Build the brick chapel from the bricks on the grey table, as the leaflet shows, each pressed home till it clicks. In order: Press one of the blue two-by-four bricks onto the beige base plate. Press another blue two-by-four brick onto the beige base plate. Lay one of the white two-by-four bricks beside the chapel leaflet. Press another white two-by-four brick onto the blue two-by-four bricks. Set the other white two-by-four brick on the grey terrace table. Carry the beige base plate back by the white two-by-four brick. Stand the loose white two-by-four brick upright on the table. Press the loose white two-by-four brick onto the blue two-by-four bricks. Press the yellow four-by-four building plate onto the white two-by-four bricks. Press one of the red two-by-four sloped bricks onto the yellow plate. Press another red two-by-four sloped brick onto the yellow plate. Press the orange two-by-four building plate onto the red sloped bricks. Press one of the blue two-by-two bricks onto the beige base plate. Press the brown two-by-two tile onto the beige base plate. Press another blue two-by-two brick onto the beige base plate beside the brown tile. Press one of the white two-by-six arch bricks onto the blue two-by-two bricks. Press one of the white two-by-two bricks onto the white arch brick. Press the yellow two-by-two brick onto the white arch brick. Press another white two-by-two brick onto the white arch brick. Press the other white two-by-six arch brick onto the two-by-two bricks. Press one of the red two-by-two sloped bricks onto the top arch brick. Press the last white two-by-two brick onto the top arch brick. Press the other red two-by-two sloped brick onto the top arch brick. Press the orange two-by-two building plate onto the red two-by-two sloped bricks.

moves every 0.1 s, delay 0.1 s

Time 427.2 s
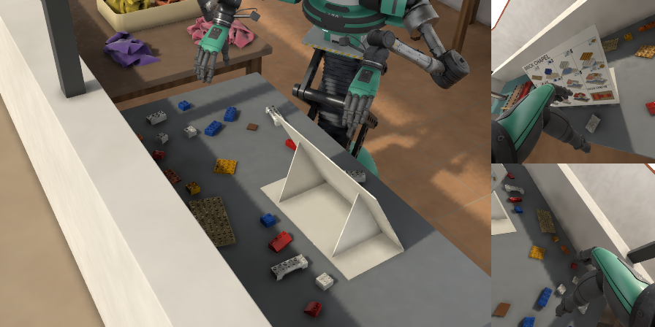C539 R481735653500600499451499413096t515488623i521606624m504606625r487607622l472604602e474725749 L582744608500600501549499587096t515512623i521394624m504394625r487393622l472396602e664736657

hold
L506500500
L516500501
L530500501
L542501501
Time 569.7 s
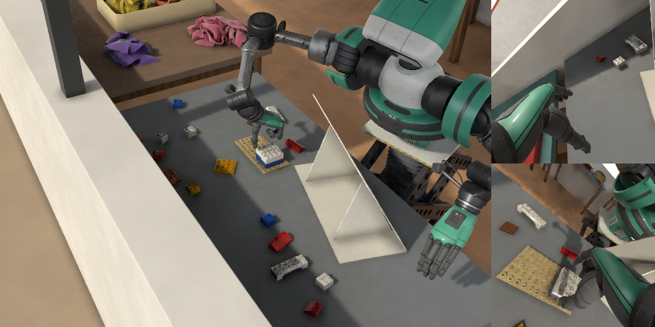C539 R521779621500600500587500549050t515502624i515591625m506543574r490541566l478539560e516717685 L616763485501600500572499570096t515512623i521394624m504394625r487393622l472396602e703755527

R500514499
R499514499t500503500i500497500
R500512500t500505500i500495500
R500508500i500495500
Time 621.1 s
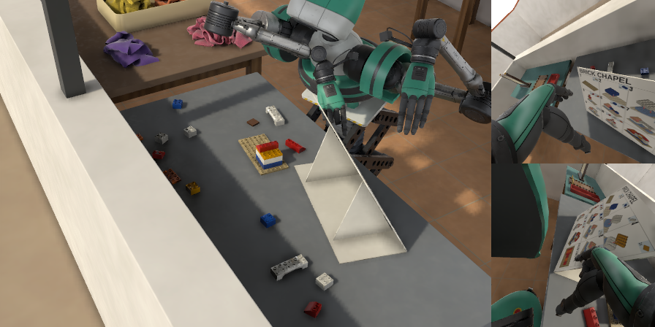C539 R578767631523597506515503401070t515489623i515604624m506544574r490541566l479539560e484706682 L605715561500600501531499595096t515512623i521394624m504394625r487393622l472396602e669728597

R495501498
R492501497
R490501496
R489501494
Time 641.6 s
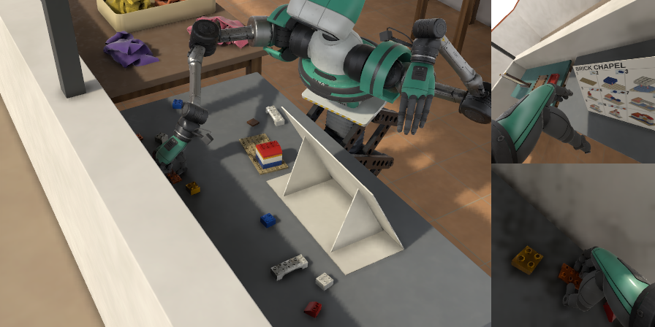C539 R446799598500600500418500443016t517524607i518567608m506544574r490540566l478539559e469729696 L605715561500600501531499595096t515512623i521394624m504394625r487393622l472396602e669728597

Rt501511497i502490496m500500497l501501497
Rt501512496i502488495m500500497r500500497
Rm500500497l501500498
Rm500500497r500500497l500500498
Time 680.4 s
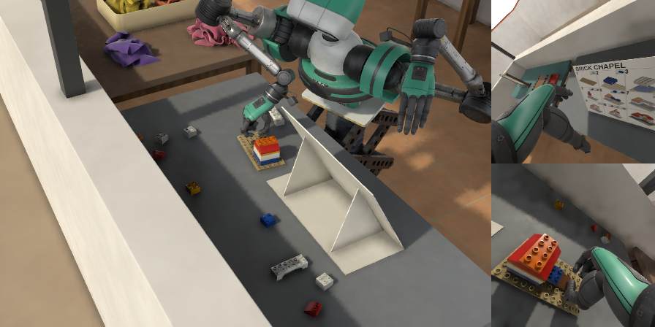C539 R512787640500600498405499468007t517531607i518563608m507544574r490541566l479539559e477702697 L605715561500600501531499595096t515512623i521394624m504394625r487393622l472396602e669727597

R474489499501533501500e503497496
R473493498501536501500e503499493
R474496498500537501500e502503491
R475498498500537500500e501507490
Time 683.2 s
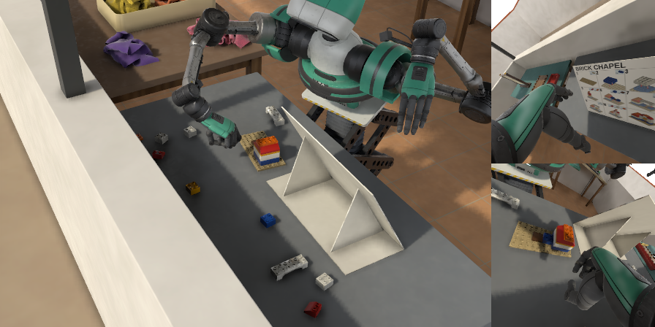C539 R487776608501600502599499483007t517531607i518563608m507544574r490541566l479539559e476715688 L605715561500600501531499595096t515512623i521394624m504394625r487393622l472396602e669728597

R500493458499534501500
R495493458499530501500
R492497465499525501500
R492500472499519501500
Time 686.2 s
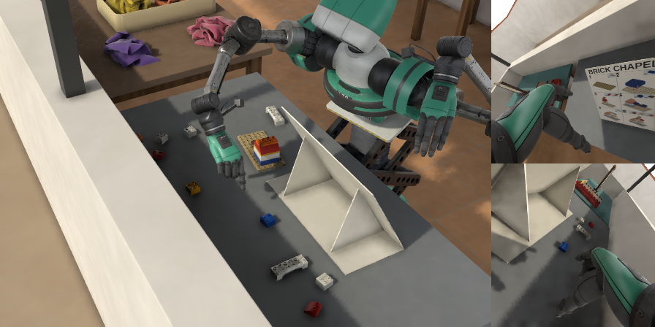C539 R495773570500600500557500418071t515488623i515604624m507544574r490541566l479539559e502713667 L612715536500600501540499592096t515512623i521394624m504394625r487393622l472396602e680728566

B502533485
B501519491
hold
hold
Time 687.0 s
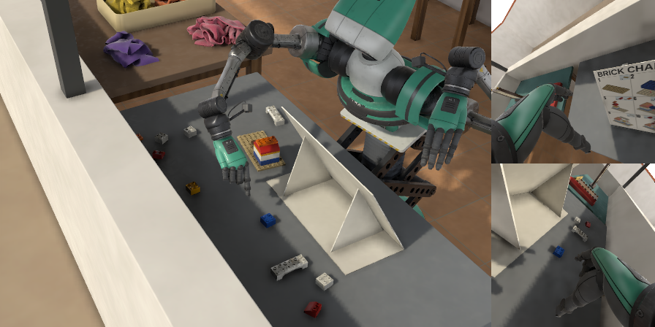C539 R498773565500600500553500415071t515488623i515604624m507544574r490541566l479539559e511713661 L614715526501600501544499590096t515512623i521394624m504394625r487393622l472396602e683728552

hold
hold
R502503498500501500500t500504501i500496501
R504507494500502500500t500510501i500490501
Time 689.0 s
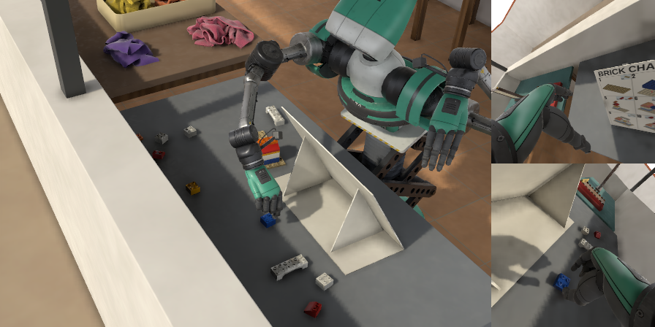C539 R520784548500600500556500417025t515519625i515575626m507544574r490541566l479539559e518723647 L614715525501600501544499590096t515512623i521394624m504394625r487393622l472396602e683728552

hold
hold
R499509501
R499518502
R499522502
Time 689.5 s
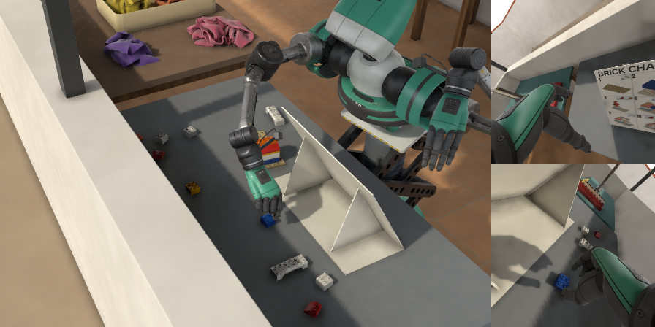C539 R520785548500600500556500417027t515518625i515575626m507544574r490540566l479539559e518724647 L614715525501600501544499590096t515512623i521394624m504394625r487393622l472396602e683728552

R500517501t500505500i500496500
R500512500t500508500i500494500
R501507500i500494500
R500503500t500506500i500494500
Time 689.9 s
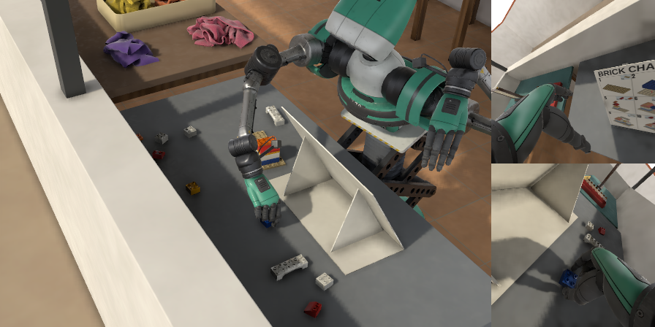C539 R520792548501600500556500417022t515522625i515573626m507544574r490540566l479539559e517728647 L614715525501600501544499590096t515512623i521394624m504394625r487393622l472396602e683728552

Rt500506500i500494500
Rt500504499i500495499
Rt501513496i502487496m500500498r500500498l500500498
Rt502521493i503479493m500500497r500500497
R500501500t503524492i504477492l501500497
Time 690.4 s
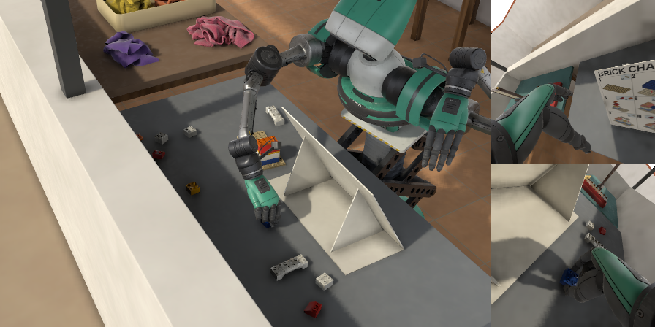C539 R520793548501600500556500417015t515526625i515568626m507544574r490540566l479539559e517728647 L614715525501600501544499590096t515512623i521394624m504394625r487393622l472396602e683728552

Rt502524492m500500497r500500497
Rm500500497r500500497l501501498
R500499501m500500497l500500498
R498493504500498501500m500500497r500500497l500500498
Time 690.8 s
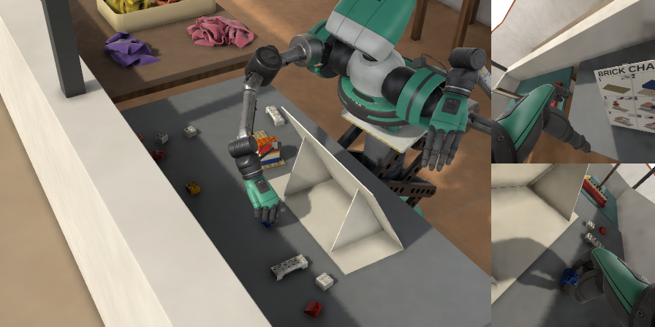C539 R520793548501600500556500417014t515527624i516568625m507544570r491540562l479539556e517728647 L614715525501600501544499590096t515512623i521394624m504394625r487393622l472396602e683728552

R496485509500496501500
R491478519499490500500m500500497r499500497l500501498
R487475530500485500500
R483474542500479500500t503523493m500500497r500501498l500501498
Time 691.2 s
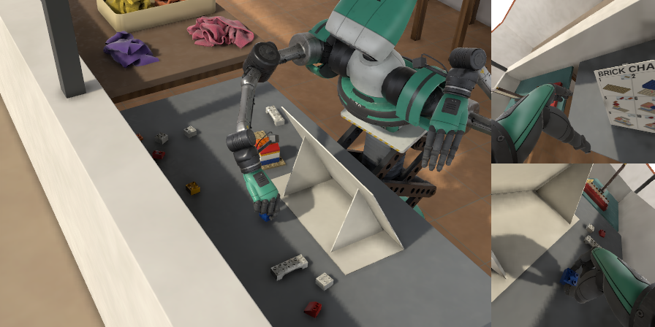C539 R518788552500600500561500421014t515527624i516568625m507544567r490540559l479540554e515725650 L614715525501600501544499590096t515512623i521394624m504394625r487393622l472396602e683728552

R482474550500475500500
R482477556500472499500
R483479558501471499500m500501498r499501499l500501499
R486483560501470499500
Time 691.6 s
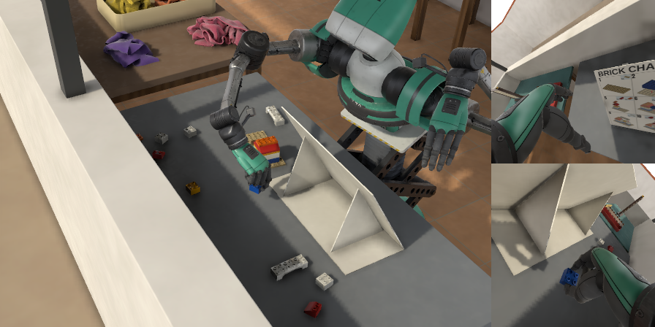C539 R511777571499600498583500445014t515527624i516568625m507544564r491541557l479541552e507721662 L614715525501600501544499590096t515512623i521394624m504394625r487393622l472396602e683728552

R488484560501471499500
R489485561502472499500r500501499e492491532
R490486562502474499500e493490533
R492488562502477499500
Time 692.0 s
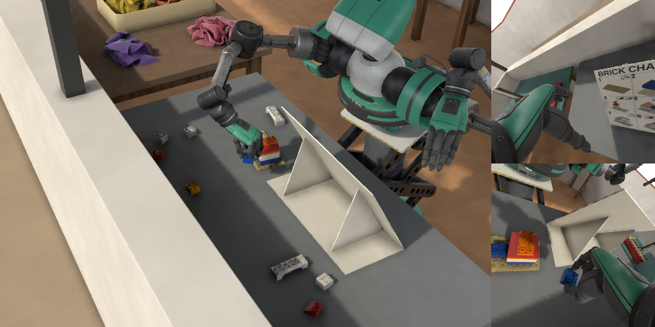C539 R505770595500600498598500482014t515527624i516568625m507545562r490542556l478542551e502719676 L614715525501600501544499590096t515512623i521394624m504394625r487393622l472396602e683728552

R494491562502480500500
R499498563502482500500
R504507562502483499500
R510518559501484499500
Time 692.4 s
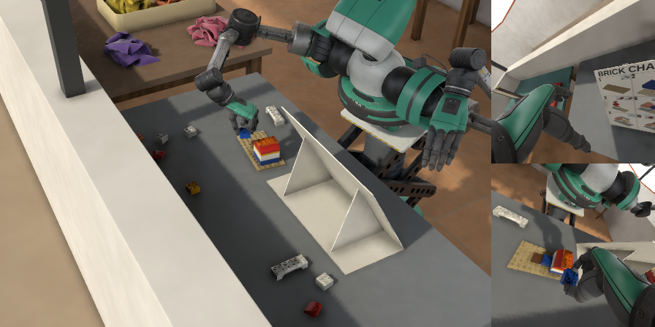C539 R503766620499600499599501511014t515527624i516568625m507545562r490542556l478542551e500716693 L614715525501600501544499590096t515512623i521394624m504394625r487393622l472396602e683728552

R513527554501486499500
R514532545501489499500
R512532534501492499500e503509526
R508528521501495500500e502507515
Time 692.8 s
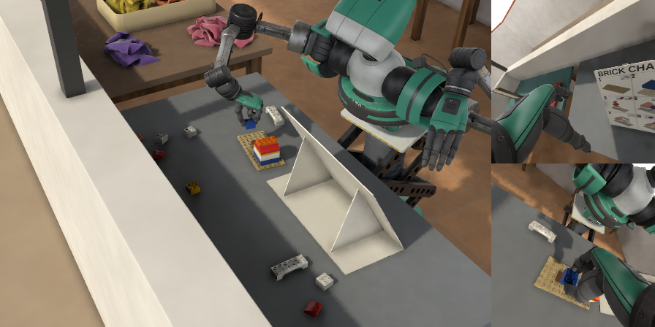C539 R507775642500600500595500530014t515527624i516568625m507545562r490542556l478542551e500721711 L614715525501600501544499590096t515512623i521394624m504394625r487393622l472396602e683728552

R505521511500497500500
R502514505
R501508502t504523492r500501500
hold
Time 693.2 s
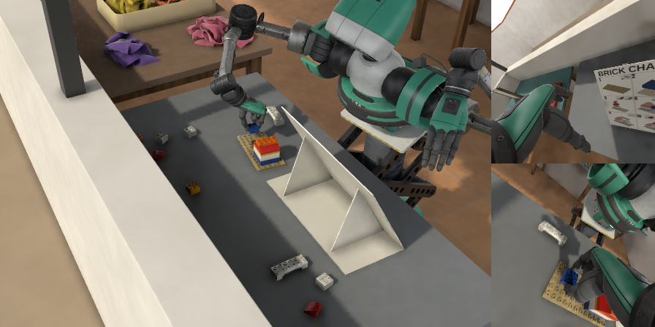C539 R509784648500600500594500535014t515527624i516568625m507545562r490542556l478542551e501724715 L614715525501600501544499590096t515512623i521394624m504394625r487393622l472396602e684727552

hold
hold
R501510499t503524492i503476492
R501518499501500501500
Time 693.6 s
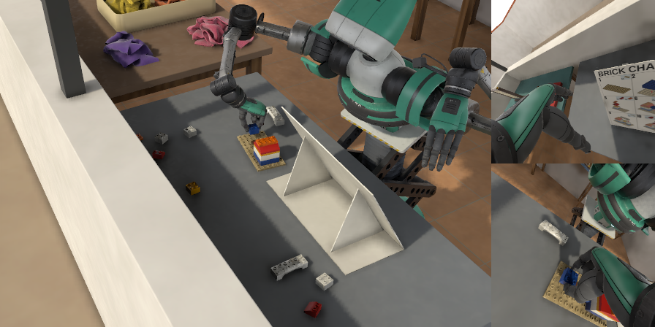C539 R509785648500600500594500535014t517527624i516568625m507545562r490543556l478542551e501724715 L614715525501600501544499590096t515512623i521394624m504394625r487393622l472396602e684727552

R501517499
R500510499t502525492i502475491
hold
R501502499
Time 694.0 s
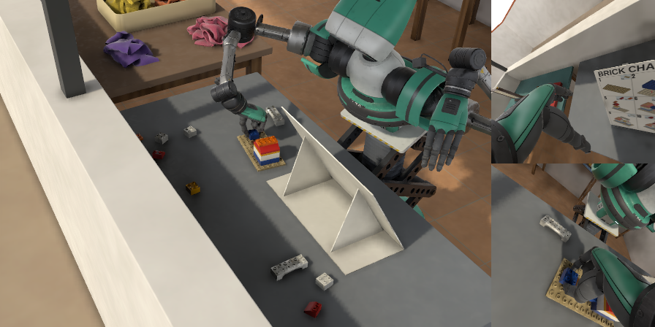C539 R510791647499600501594500535014t517527624i516568625m507545562r490543556l478542551e500726714 L614715525501600501544499590096t515512623i521394624m504394625r487393622l472396602e684727552

R501502498
hold
R499502498
R497502498
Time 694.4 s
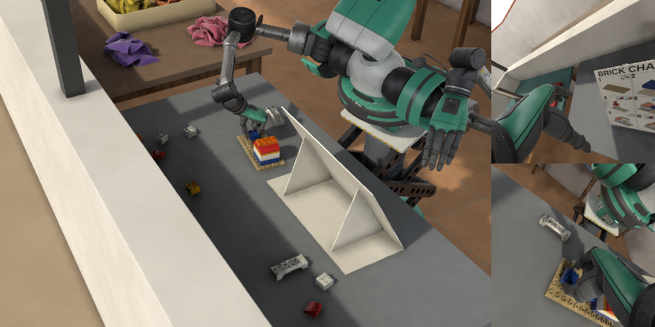C539 R510791647499600501594500535014t517527624i515568625m507545562r490543556l478542551e500726713 L614715525501600501544499590096t515512623i521394624m504394625r487393622l472396602e684727552

R499502499t500524492
R502502501
R505502502
R505502502
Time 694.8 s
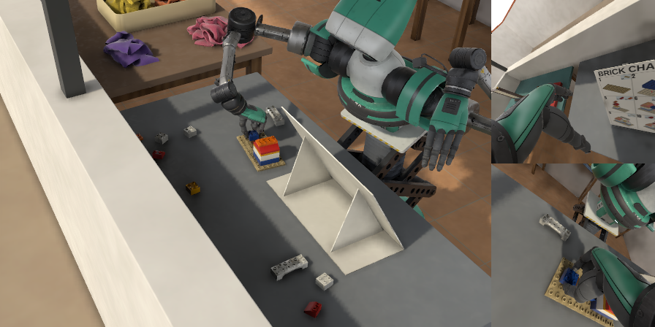C539 R510791646499600501594500535014t517527624i515568625m507545562r490543556l478542551e500726713 L614715525501600501544499590096t515512623i521394624m504394625r487393622l472396602e684727552

R502501500
R498502499
R497505499
R498508500
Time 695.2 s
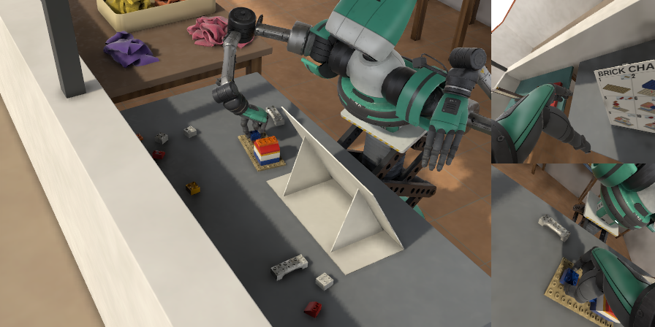C539 R510791647499600501594500535014t515527624i515568625m507545562r490543556l478542551e500726713 L614715525501600501544499590096t515512623i521394624m504394625r487393622l472396602e684727552

R499510500
R499510500
R499509500
hold
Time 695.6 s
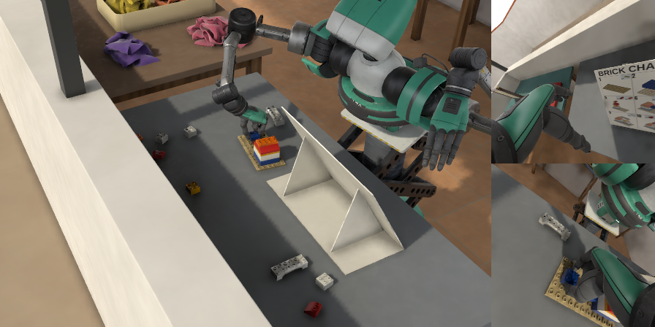C539 R510792646499600501594501535014t515528624i515568625m507545562r490543556l478542551e500726713 L615715525500600501544499590096t515512623i521394624m504394625r487393622l472396602e684727552

hold
Rt503533486i506467486
hold
R499510500
R499511501t503532487
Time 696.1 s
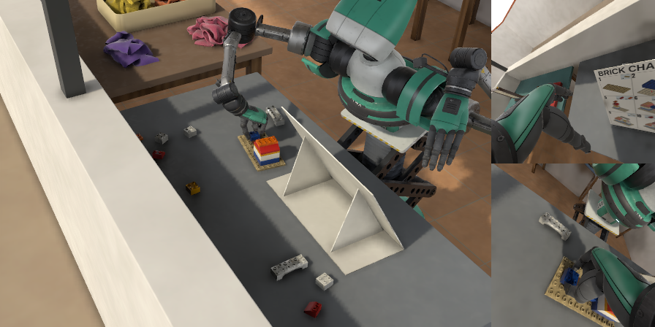C539 R510792646499600500594501535013t515528624i515568625m507545562r490543556l478542551e500726713 L615715525501600501544499590096t515512623i521394624m504394625r487393622l472396602e683728552

hold
hold
hold
R499506500t501517495i502482495
R500502500500500500500t500499500i500499500
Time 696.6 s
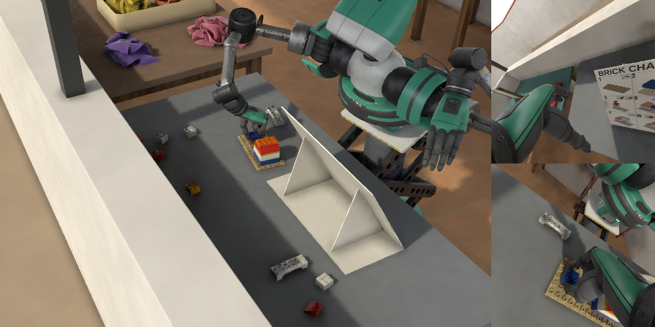C539 R510792646499600500594501535013t515528624i516568625m507545562r490543556l478542551e500726713 L615715525500600501544499590096t515512623i521394624m504394625r487393622l472396602e684728552

R500501500i500501500
R500500500t500499500i500502500
Rt500499500i500502500
Rt500498500i500502500
Rt500493500i500505500m500499504r500498503l500499501
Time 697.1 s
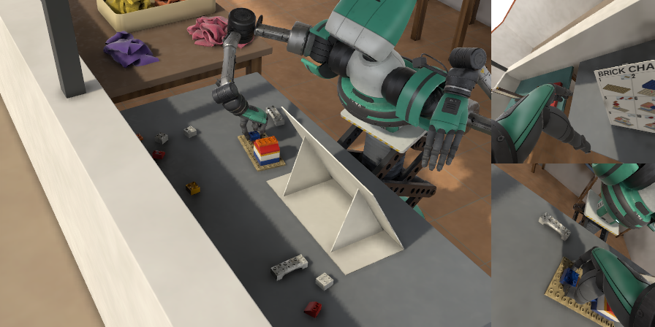C539 R510792646499600500594501535018t515525624i515571625m507545562r490543556l478542551e500726713 L614715525501600501544499590096t515512623i521394624m504394625r487393622l472396602e684727552

Rt500494500i500504500m500498507r500497504l501498505
R500499501t500496500i500501500m500499508r500498507l500499504
R501491502m499499507l500499503
R504482506500501500500t500499500i499500500m499500505r500500504l500500502e504491509
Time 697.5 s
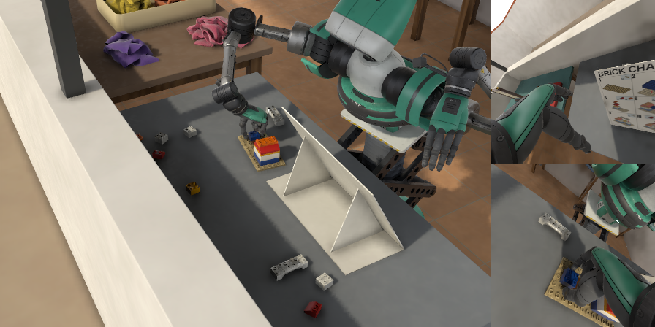C539 R510791647499600500594501535024t515520624i515574626m507543570r490540562l478540555e500726714 L614715525501600501544499590096t515512623i521394624m504394625r487393622l472396602e684727552

R513476517500504500500
R521476531500505499500i500501500r500500502l501500502
R526481544500504498500m500500501r500500502
R528485551500502498500l500500502
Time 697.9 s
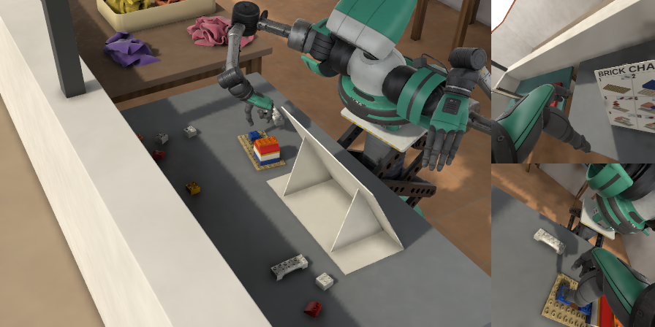C539 R516781655499600500595501530025t515519624i515575626m506543573r490540565l479540557e503724723 L615715525501600501544499590096t515512623i521394624m504394625r487393622l472396602e683728552

R528492552500499498500
R526499547500496499500
R519508535500495499500l501500501
R513514523501496499500
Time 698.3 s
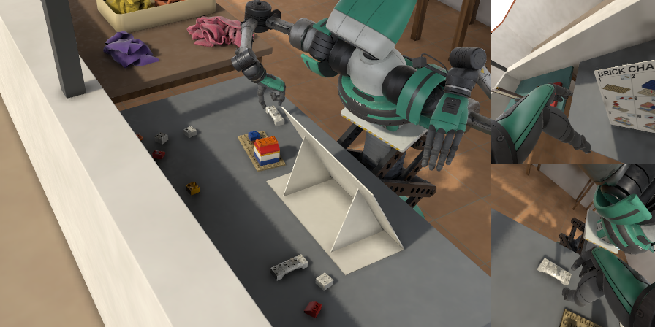C539 R527779675500600499595500532025t515519624i515575626m506543574r490540566l478540559e514732743 L614715526501600501544499590096t515512623i521394624m504394625r487393622l472396602e683728552

R506514513
R503511506
R501506502500499500500l500499500
hold
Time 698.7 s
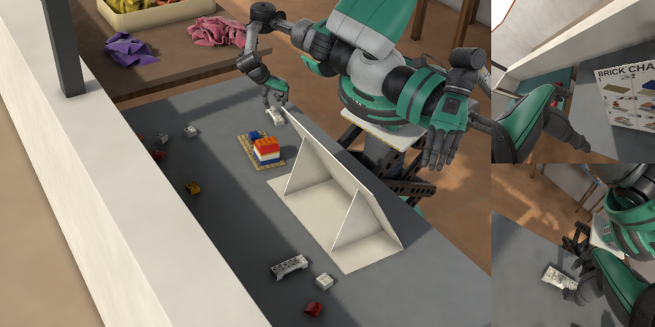C539 R529784680501600500594499535025t515519624i515575626m506543574r490540566l479540559e519736749 L614715525501600501544499590096t515512623i521394624m504394625r487393622l472396602e683728552

R500501500
hold
R500502500
R499509499
R499517499501500501500
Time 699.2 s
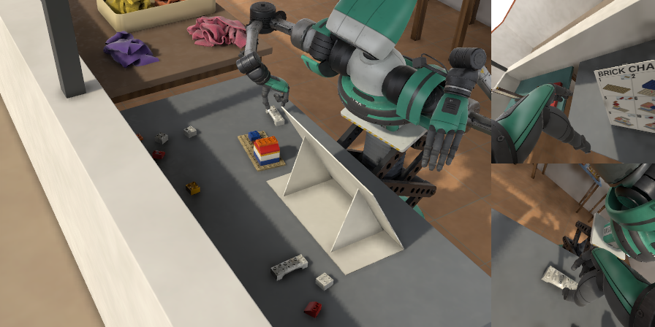C539 R529784680501600499594500535025t515519624i515575626m506543574r490540566l479539559e519736749 L614715525501600501544499590096t515512623i521394624m504394625r487393622l472396602e683728552

R500520499
R500517500t500502500i500497500
R500512500t500504500i500495500
R500507500i500495500
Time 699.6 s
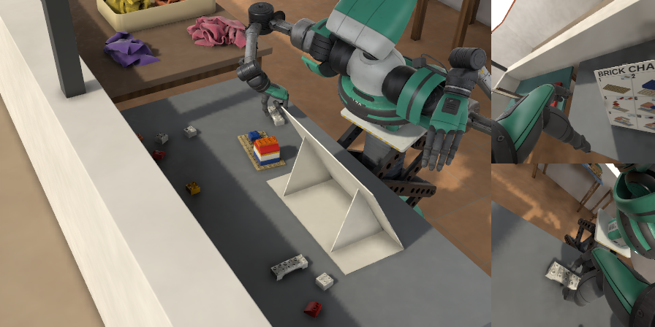C539 R529791680500600500594500535024t515520624i515574626m506543574r490540566l479539559e518736748 L614715525501600501544499590096t515512623i521394624m504394625r487393622l472396602e683728552

Rt500504501i500495500
Ri500495500
R500501500t500504500i500495500
Rt500506500i500494500
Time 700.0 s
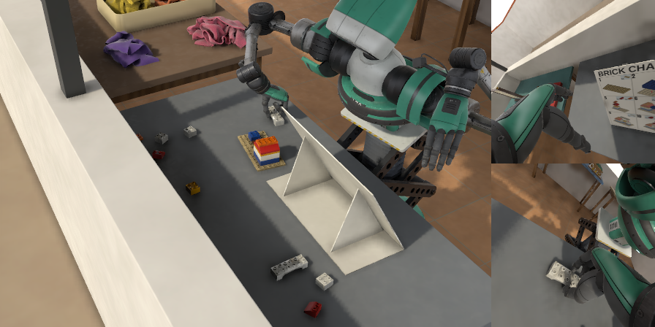C539 R529792679500600500594500535017t515524625i516569626m506543574r490540566l479539559e518736748 L614715525501600501544499590096t515512623i521394624m504394625r487393622l472396602e683728552

Rt500508498i500493498
Rt501520494i502481493m500500498r500500497l500501498
Rt503531488i505470487m500500497l501500497
Rt504534487i506468486r500500497
R500500500t503534487m500500497r500500497l501501498
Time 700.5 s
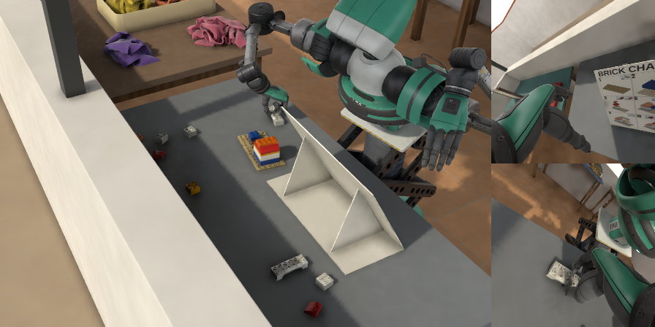C539 R529792679500600500594500535014t515526624i515566625m506543572r490540564l479539558e518736748 L614715525501600501544499590096t515512623i521394624m504394625r487393622l472396602e683728552

R500493499i506468486m500500497r500500497l500500498
R498484495500501500500m500500497l500500498
R494477485500502500500m500500497r500500497l500500498
R488474474500502500500
